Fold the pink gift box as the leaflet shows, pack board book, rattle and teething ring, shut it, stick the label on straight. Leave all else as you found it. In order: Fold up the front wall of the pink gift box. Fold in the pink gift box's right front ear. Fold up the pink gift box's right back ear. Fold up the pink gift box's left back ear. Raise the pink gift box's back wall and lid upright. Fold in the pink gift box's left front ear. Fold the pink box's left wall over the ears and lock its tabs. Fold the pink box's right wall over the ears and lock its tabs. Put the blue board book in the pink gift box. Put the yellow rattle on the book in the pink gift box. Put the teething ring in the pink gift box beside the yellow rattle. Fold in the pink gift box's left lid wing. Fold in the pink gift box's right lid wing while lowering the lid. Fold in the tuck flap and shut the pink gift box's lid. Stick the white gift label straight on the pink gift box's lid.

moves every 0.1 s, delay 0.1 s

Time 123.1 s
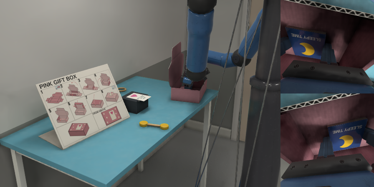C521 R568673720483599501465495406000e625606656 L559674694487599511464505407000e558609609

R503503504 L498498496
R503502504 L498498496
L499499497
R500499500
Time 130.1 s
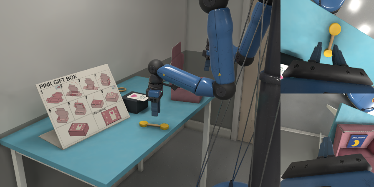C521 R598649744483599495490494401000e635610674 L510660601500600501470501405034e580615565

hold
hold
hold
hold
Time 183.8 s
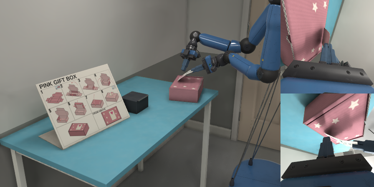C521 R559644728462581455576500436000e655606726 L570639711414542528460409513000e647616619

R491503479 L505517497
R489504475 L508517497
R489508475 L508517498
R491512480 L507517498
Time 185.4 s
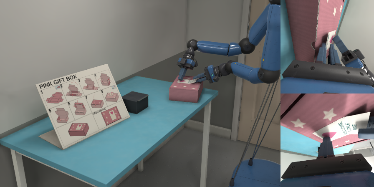C521 R553654714462581455577500436000e652605721 L574653710413541528461409513012e647616618

L502501500
L502499499
L502499499
hold
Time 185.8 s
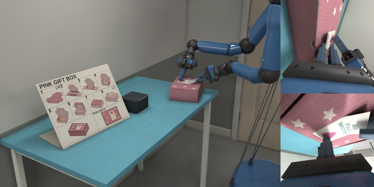C521 R553654714462581455577500436000e652605721 L574653710414542528460409513013e647616618

hold
hold
hold
L499500501
L498500501
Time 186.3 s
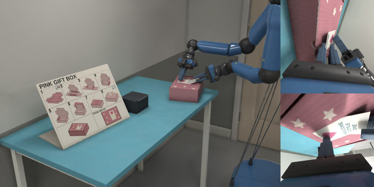C521 R553654714462581455577500436000e652605721 L575653710414542528460409513013e648616617

hold
hold
hold
L505500497
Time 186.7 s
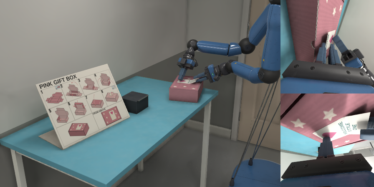C521 R553654714462581455577500436000e652605721 L574653710414542528460409513013e647616618

L511499494
L513498492
R501503500 L511496490500500500514
R510497497 L509490481
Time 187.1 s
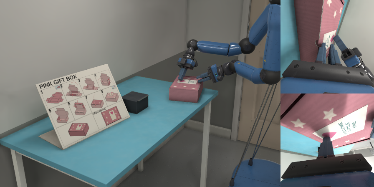C521 R553654714462581455577500436000e652605721 L579652707414542528460409513013e648616614

R520492494 L506483472500500500527
R523496492 L505480469
R521505492 L504481472
R512509495 L502489483
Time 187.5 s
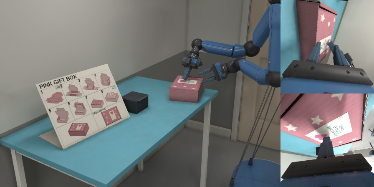C521 R561653711462581455576500435000e659609719 L582645695414542528460409513040e651616603

R503507499
R500505501
R501504500
R509497498
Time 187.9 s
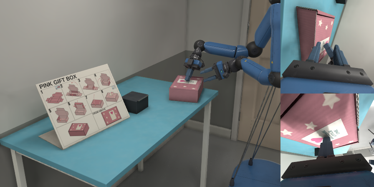C521 R563654711462581455577500436000e663610719 L582643692414542528460409513040e653615598

R518492495
R520496493
R519506493
R511509496
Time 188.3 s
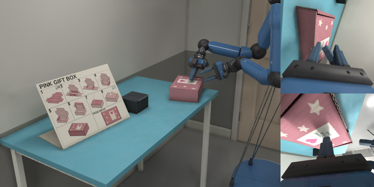C521 R570654708462581455576500435000e669612717 L582643693414542528460409513040e652615599

R503507499
hold
hold
R503491503500500499510
R507477509500500499525
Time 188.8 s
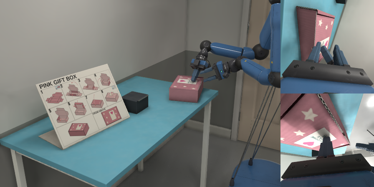C521 R572655708462581455576500436000e672613716 L582643693414542528460409513040e652615599

R514471520
R523473530500500500540
R528474534500500500530
R528475534500500500531
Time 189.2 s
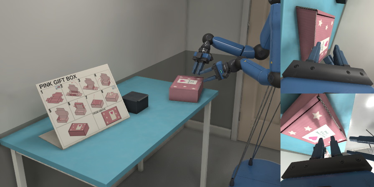C521 R578644716462581455576500435029e674614718 L582643693414542528460409513040e652615599

R524478531
R519482525 L500500500
R511490514
hold
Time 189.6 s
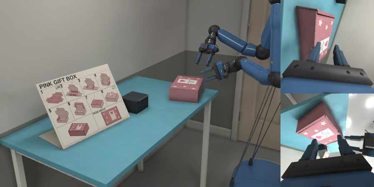C521 R589634730462581455576500435060e677614720 L582643693414542528460409513040e652615599

hold
R500500500
hold
hold
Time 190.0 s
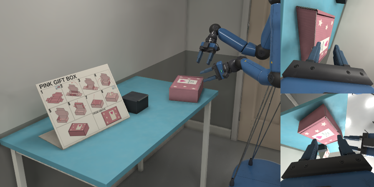C521 R590633731462581455576500435060e677614721 L582643693414542528460409513040e652615599

hold
hold
hold
hold
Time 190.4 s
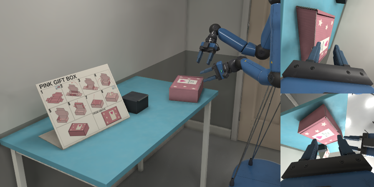C521 R590633731462581455576500435060e677614721 L582643693414542528460409513040e652615599

hold
hold
hold
hold
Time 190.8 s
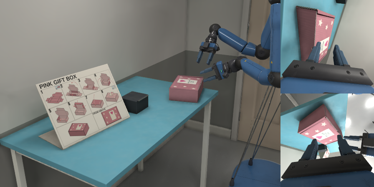C521 R590633731462581455576500435060e677614721 L582643693414542528460409513040e652615599

done
